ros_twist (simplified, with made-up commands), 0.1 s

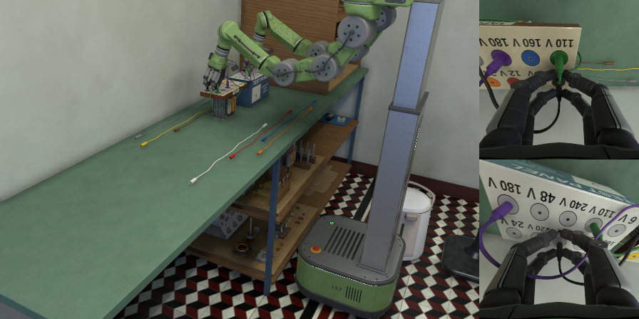R 692 -200 167, 30 4 -95, -26 97 -4, 3, tips 18 -10 147, 18 10 146, -18 11 147, -18 -10 146. L 692 163 167, 30 2 -95, 1 100 3, 3, tips 18 10 147, 18 -9 147, -18 -10 147, -18 11 147. Base. Camera -277 1800 742, 40 -80 -44, -89 -46 3

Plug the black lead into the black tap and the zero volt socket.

right_twist: {linear: {x: 0.003, y: 0.001, z: -0.004}, angular: {x: 0.00, y: 0.00, z: 0.00}}
right_gripper: {position: 0.003}
right_thumb: {thumb_x: 0.000, thumb_y: 0.000, thumb_z: 0.000}
right_index: {index_x: 0.000, index_y: -0.013, index_z: -0.006}
right_middle: {middle_x: 0.000, middle_y: 0.055, middle_z: 0.045}
right_ring: {ring_x: 0.000, ring_y: -0.053, ring_z: 0.042}
left_twist: {linear: {x: -0.004, y: 0.000, z: -0.003}, angular: {x: 0.00, y: 0.00, z: 0.00}}
left_gripper: {position: 0.003}
left_thumb: {thumb_x: 0.000, thumb_y: -0.014, thumb_z: 0.009}
left_index: {index_x: 0.000, index_y: 0.016, index_z: -0.005}
left_middle: {middle_x: 0.000, middle_y: -0.049, middle_z: 0.030}
left_ring: {ring_x: 0.000, ring_y: 0.040, ring_z: 0.020}
cmd_vel: {linear: {x: 0.000, y: 0.000}, angular: {z: 0.00}}
